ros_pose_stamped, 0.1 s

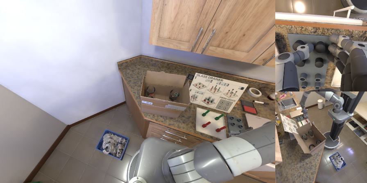R 406 -534 947, 0 0 -100, 4 100 0, 39, tips 0 -32 176, 30 30 178, 0 30 178, -30 30 178. Base. Camera 10 177 1848, 57 17 -81, 29 -96 0
pose: {position: {x: 0.4061, y: -0.5342, z: 0.9472}, orientation: {x: -0.019, y: -1.000, z: 0.000, w: 0.001}}
gripper: {position: 0.0393}
thumb: {thumb_x: 0.0000, thumb_y: -0.0324, thumb_z: 0.1755}
index: {index_x: 0.0303, index_y: 0.0297, index_z: 0.1781}
middle: {middle_x: 0.0000, middle_y: 0.0302, middle_z: 0.1782}
ring: {ring_x: -0.0303, ring_y: 0.0297, ring_z: 0.1780}
base: {forward: 0.0000, left: 0.0000, turn_left: 0.000}

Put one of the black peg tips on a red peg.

pose: {position: {x: 0.4061, y: -0.5343, z: 0.9473}, orientation: {x: -0.019, y: -1.000, z: 0.001, w: 0.001}}
gripper: {position: 0.0305}
thumb: {thumb_x: 0.0000, thumb_y: -0.0289, thumb_z: 0.1755}
index: {index_x: 0.0303, index_y: 0.0252, index_z: 0.1781}
middle: {middle_x: 0.0000, middle_y: 0.0257, middle_z: 0.1782}
ring: {ring_x: -0.0303, ring_y: 0.0253, ring_z: 0.1780}
base: {forward: 0.0000, left: 0.0001, turn_left: 0.000}
